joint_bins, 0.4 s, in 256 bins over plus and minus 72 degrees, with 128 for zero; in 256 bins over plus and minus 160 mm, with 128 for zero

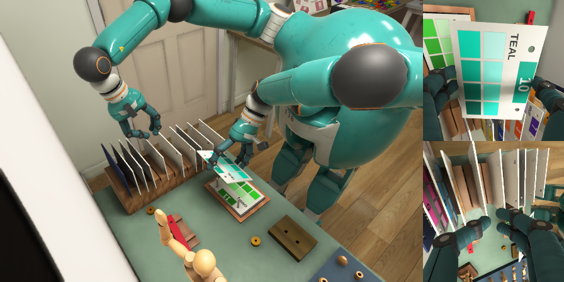R joints 116 50 -108 60 -49 95 31, 531 -227 1006, -35 4 -94, -93 8 35, 7, tips 0 -12 145, 12 11 146, -12 12 146. L joints 124 23 -104 118 -114 68 125, 387 -64 911, 49 -5 -87, 87 -7 49, 101, tips 0 62 146, 12 -57 146, -12 -57 147. Torso joints 462. Base. Camera 728 307 1472, -45 -58 -68, -78 62 -1

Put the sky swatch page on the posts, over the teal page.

128 139 127 135 112 107 119 15 128 127 128 128 128 128 128 128 128 119 133 133 118 157 121 104 174 128 128 128 128 128 128 128 128 128 128 128 128 128
